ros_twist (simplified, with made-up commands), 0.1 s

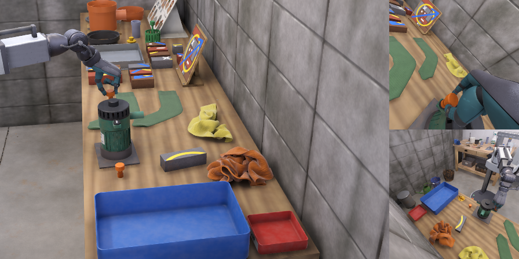R 634 387 213, -1 -2 -100, 90 43 -2, 6, tips 16 29 121, 15 68 123, 7 32 74, -8 28 67, -17 30 58. Base. Camera 982 -1387 990, -2 89 -46, 100 3 1

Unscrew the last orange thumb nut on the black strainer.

twist: {linear: {x: 0.000, y: 0.000, z: 0.000}, angular: {x: 0.05, y: 0.04, z: 1.98}}
gripper: {position: 0.000}
thumb: {thumb_x: 0.000, thumb_y: 0.000, thumb_z: 0.000}
index: {index_x: 0.000, index_y: 0.000, index_z: 0.000}
middle: {middle_x: 0.000, middle_y: 0.000, middle_z: 0.000}
ring: {ring_x: 0.000, ring_y: 0.000, ring_z: 0.000}
little: {little_x: 0.000, little_y: 0.000, little_z: 0.000}
cmd_vel: {linear: {x: 0.000, y: 0.000}, angular: {z: 0.00}}
